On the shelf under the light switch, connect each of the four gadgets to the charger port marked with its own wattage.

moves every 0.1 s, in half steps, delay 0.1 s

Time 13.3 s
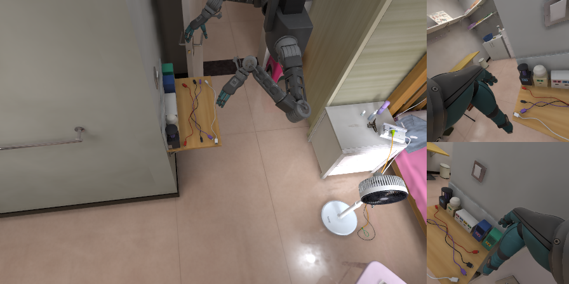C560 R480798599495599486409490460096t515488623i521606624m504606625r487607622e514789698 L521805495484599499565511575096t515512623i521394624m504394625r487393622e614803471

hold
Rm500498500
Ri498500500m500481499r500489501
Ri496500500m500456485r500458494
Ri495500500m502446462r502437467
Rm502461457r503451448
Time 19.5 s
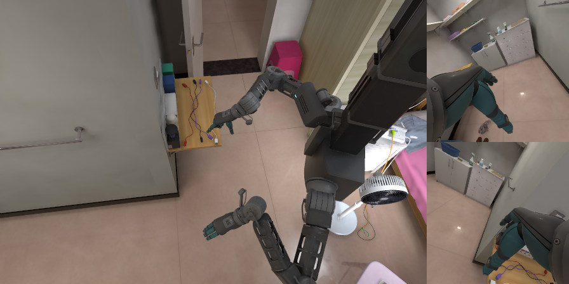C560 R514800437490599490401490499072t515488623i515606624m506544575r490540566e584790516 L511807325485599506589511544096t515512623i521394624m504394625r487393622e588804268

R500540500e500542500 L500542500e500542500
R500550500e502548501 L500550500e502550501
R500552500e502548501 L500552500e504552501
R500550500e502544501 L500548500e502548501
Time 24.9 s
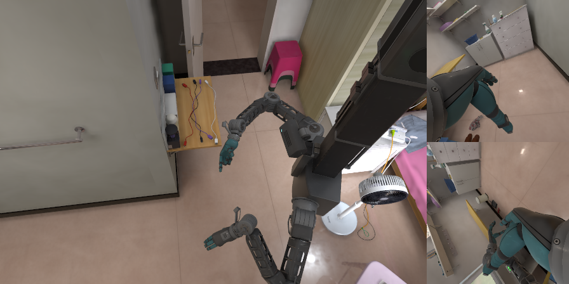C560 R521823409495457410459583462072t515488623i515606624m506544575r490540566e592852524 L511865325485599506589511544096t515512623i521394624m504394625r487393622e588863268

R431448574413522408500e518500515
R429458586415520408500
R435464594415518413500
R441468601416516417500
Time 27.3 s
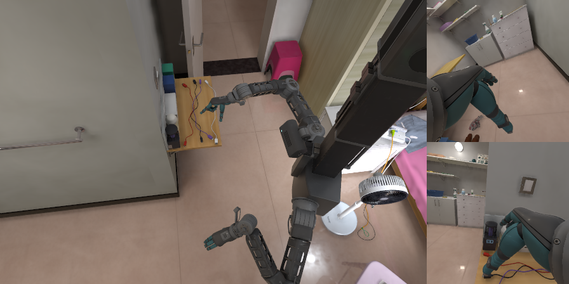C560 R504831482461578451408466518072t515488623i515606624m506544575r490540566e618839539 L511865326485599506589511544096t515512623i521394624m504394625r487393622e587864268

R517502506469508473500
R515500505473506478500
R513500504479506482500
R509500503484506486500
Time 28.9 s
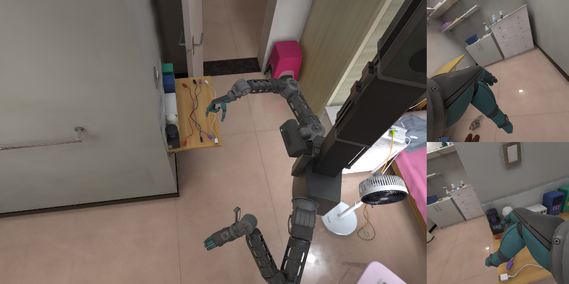C560 R507834482476567430405500532049t515503625i515590625m506544575r490540566e619839540 L511865325485599506589511544096t515512623i521394624m504394625r487393622e588864268

R474534496t500512500i500488500
R470536496t500510500i500488500
R468540496t500509500i500493500
R468540496t500509500i500495500
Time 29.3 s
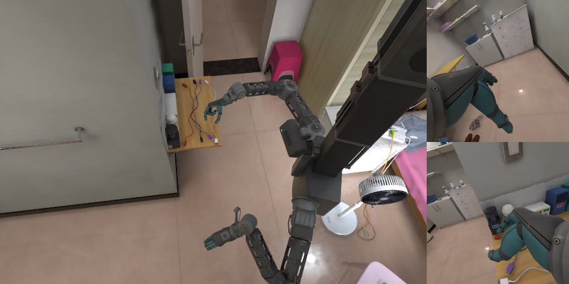C560 R502840482476567430405500532028t515516625i515575626m506544575r490540566e616842539 L511865326485599506589511544096t515512623i521394624m504394625r487393622e588864268

R470538496t500502499i500494499
R470538496t501516496i502479495m500500497r500500498e481504494
R468538496t500507499i500493499m500500499r500500499
R467538497t502518495i502486495m500500498r500500498
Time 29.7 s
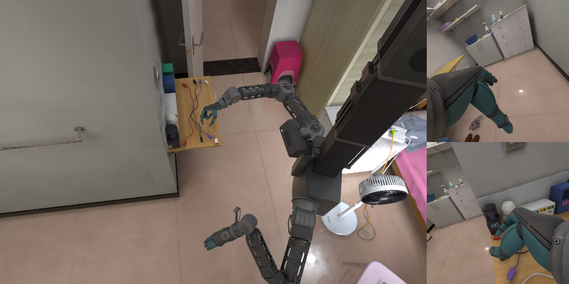C560 R495848481476567430405500532013t515526624i516563624m506544574r490540565e612844537 L511865325485599506589511544096t515512623i521394624m504394625r487393622e588864268

R468538496t499494502i498511503m500500502r500500501
R470540496t499491502i498511503
R470540494
R470540496r500500501
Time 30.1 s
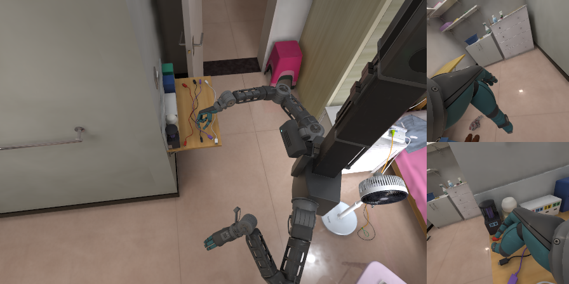C560 R489856480476567430405500532010t515530624i515565625m506544574r490540565e607846535 L511865325485599506589511544096t515512623i521394624m504394625r487393622e587864268

R468538496500500500500
R468538496
R468538494
R470538496
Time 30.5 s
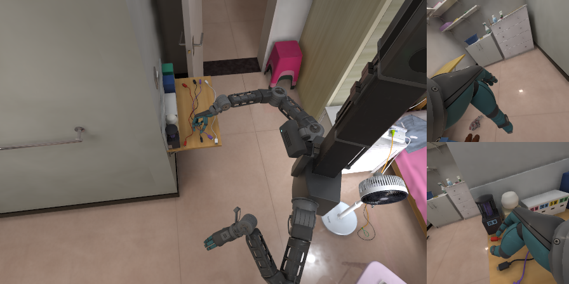C560 R482864479476567430405500532016t515525624i515568626m506544575r490540566e602850532 L511865326485599506589511544096t515512623i521394624m504394625r487393622e587864268

R472536497
R473532497
R476526496
R480524496
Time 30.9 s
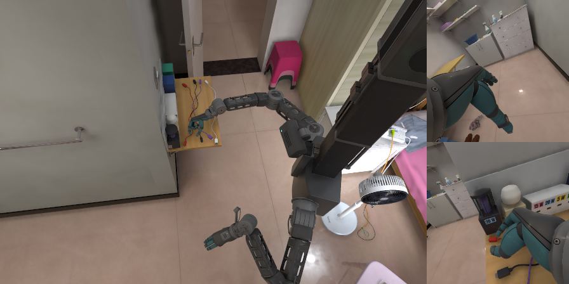C560 R476871478476567430405500532016t515525624i515568626m506544575r490540566e598853528 L511865325485599506589511544096t515512623i521394624m504394625r487393622e587864268

R486520497
R490514499
R494506500
hold
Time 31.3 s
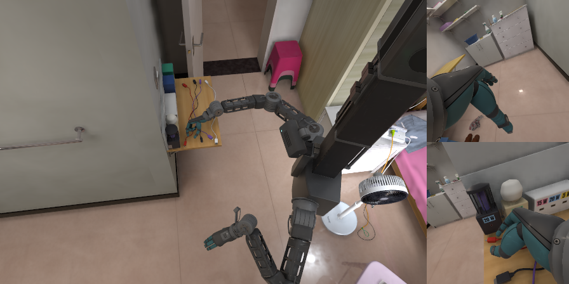C560 R473876478476567430405500532016t515525624i515568626m506544575r490540566e595855526 L511865325485599506589511544096t515512623i521394624m504394625r487393622e587864268

hold
R500500500
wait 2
R493504496
R484510490500498500500
R472516484
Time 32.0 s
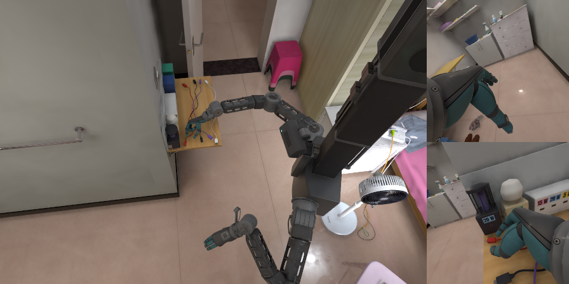C560 R472876478476567430405500532016t515525624i515568626m506544575r490540566e594855526 L511865326485599506589511544096t515512623i521394624m504394625r487393622e587864268

R465520480500498500500e470502471
R466524480500498500500
R473528485
R484528492
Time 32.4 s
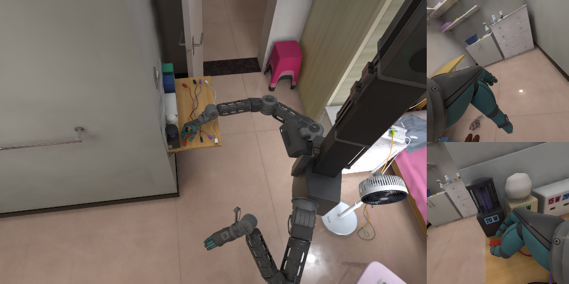C560 R466880474477567429405500531016t515525624i515568626m506544575r490540566e588856520 L511865325485599506589511544096t515512623i521394624m504394625r487393622e588864268

R493520496
R498514499
R499514502
hold
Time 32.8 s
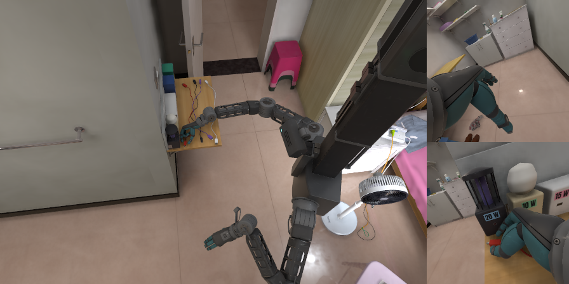C560 R464884473477567429405500530016t515525624i515568626m506544575r490540566e587858518 L511865325485599506589511544096t515512623i521394624m504394625r487393622e588864268

R502504501500498500500
hold
R500500500
hold
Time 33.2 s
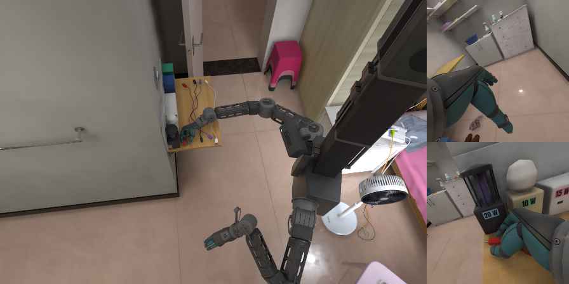C560 R464886473478567429405500530016t515525624i515568626m506544575r490540566e587859518 L511865325485599506589511544096t515512623i521394624m504394625r487393622e588864268

R500502500
R500506500
R500508500
R500508500i500501500
R500500500
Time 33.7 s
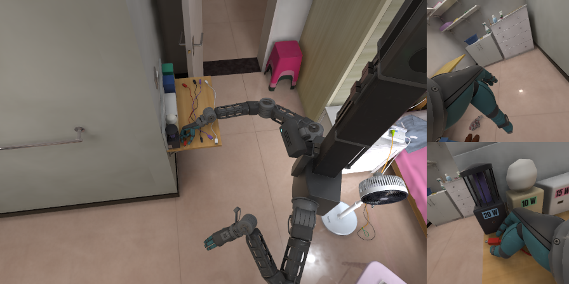C560 R464886473478567429405500530016t515525624i515567625m506544575r490540566e587859517 L511865326485599506589511544096t515512623i521394624m504394625r487393622e588864268

hold
Ri499502500
hold
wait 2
Rt500504500i500495500
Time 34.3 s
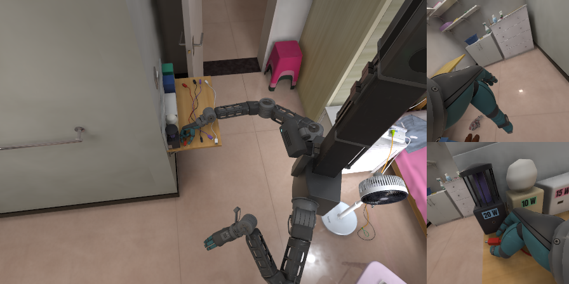C560 R464886473478567429405500530016t515525624i515568625m506544575r490540566e587859517 L511865326485599506589511544096t515512623i521394624m504394625r487393622e588864268

hold
Rt500504500i501495500
Rt500504500i501495500
Ri500495500
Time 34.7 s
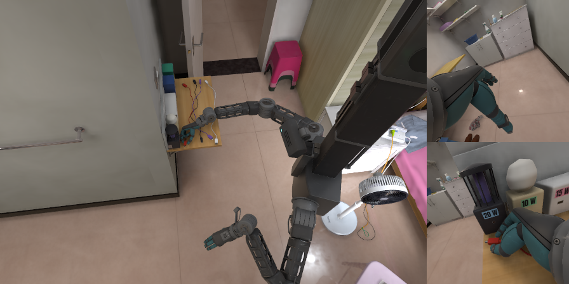C560 R464886473478567429405500530009t516529624i516563626m506544574r490540566e587859517 L511865325485599506589511544096t515512623i521394624m504394625r487393622e588864268

Rt499504500i500495500
Rt499504500i500495500
Rt499500500i500498500
Rt500504499i501495498m500500499r500500499
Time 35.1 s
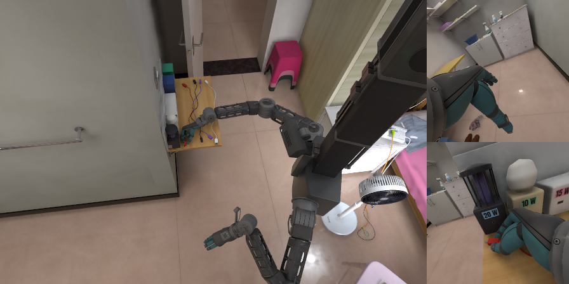C560 R464886473478567429405500530005t515532625i516559626m506544574r490540566e587859517 L511865326485599506589511544096t515512623i521394624m504394625r487393622e588864268

Rt501509497i502491496m500500497r500500497
Rt500506498i501494498
Rt500505499i500497499m500500497r500500497
Rm500500497r500500497
